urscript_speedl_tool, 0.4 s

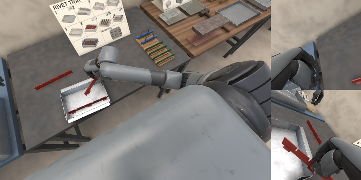R -224 565 342, -8 100 2, -95 -8 29, 0, tips 17 40 123, 24 53 124, 6 51 124, -13 42 57. L -666 508 276, 0 100 0, 73 0 -69, 12, tips 17 -33 123, 25 -61 125, 6 -61 125, -13 -40 67. Base. Camera 1457, 0 91 42, 100 0 0

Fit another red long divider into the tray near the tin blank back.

speedl(in_tool([0.128, 0.045, 0.009, 0.00, -0.06, 0.71]), a=5) # right
rq_move(255) # right
set_thumb([0.000, 0.000, 0.000]) # right
set_index([0.000, 0.000, 0.000]) # right
set_middle([0.000, 0.000, 0.000]) # right
set_ring([0.000, 0.000, 0.000]) # right
speedl(in_tool([0.000, 0.000, 0.000, 0.00, 0.00, 0.00]), a=5) # left
rq_move(223) # left
set_thumb([0.000, 0.000, 0.000]) # left
set_index([0.000, 0.000, 0.000]) # left
set_middle([0.000, 0.000, 0.000]) # left
set_ring([0.000, 0.000, 0.000]) # left
set_base([0.000, 0.000, 0.000])
